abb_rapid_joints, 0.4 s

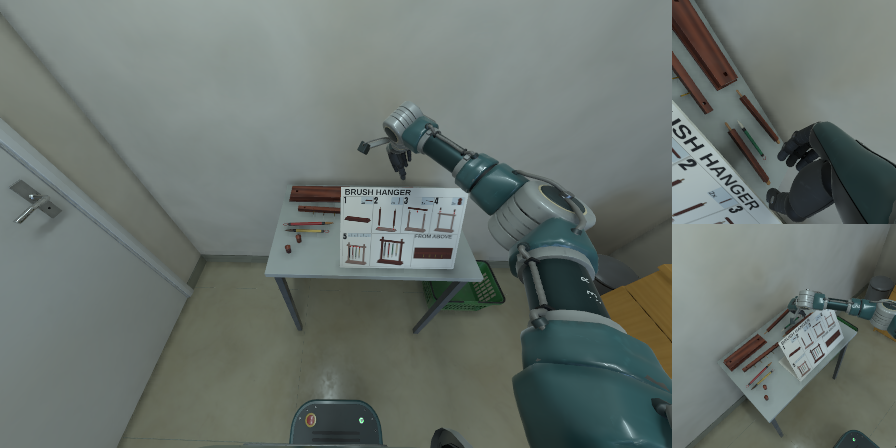R joints 81 28 -76 63 47 -76 22, 734 -204 308, -7 -38 -92, 99 10 -11, 37, tips 15 21 124, 21 73 125, 4 73 125, -12 73 122, -27 76 109. Torso joints 825. Base. Camera 133 -3 743, 65 1 -76, 1 -100 0
MoveAbsJ [81.1,28.5,-76.0,63.4,47.0,-76.0,21.9], vmax, fine, tool0;
g_MoveTo 36.8;
Set_thumb [15.2,20.8,124.1];
Set_index [21.0,72.5,125.3];
Set_middle [4.1,72.6,125.2];
Set_ring [-12.4,73.4,121.7];
Set_little [-27.3,75.8,109.2];
Set_torso [825.2];
Set_base [0.0,0.0,0.0];

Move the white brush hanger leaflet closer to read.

MoveAbsJ [81.1,29.9,-72.6,61.9,53.7,-79.2,20.0], vmax, fine, tool0;
g_MoveTo 36.9;
Set_thumb [15.3,20.5,124.1];
Set_index [20.9,72.4,125.4];
Set_middle [4.1,72.7,125.2];
Set_ring [-12.5,73.0,121.8];
Set_little [-27.3,75.7,109.2];
